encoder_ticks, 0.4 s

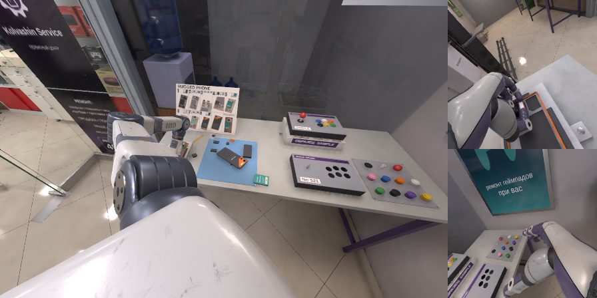R joints 79 54 -66 139 -147 88 -43, 529 -133 417, 58 58 -57, 73 -68 7, 96, tips 15 -12 123, 21 106 124, 4 106 125, -13 107 122, -28 104 102. L joints -35 74 7 62 92 -101 -164, 133 670 26, -18 7 -98, 67 74 -7, 8, tips 17 -31 107, 18 -62 108, 7 -45 65, -10 -42 57, -22 -41 52. Torso joints 811. Base. Head 57 46. Camera 93 68 671, 37 58 -72, 84 -54 0
2948,2657,1293,3624,375,3054,1561,96,15,-12,123,21,106,124,4,106,125,-13,107,122,-28,104,102,1651,2891,2130,2752,3097,898,184,8,17,-31,107,18,-62,108,7,-45,65,-10,-42,57,-22,-41,52,811,0,0,2048,2701,2572

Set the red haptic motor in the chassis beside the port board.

2948,2657,1293,3624,375,3054,1560,96,15,-12,123,21,106,124,4,106,125,-13,107,122,-28,104,102,1683,2886,2103,2740,3088,893,185,0,17,-33,105,19,-57,106,7,-44,65,-10,-42,57,-21,-41,52,811,0,0,2048,2701,2572
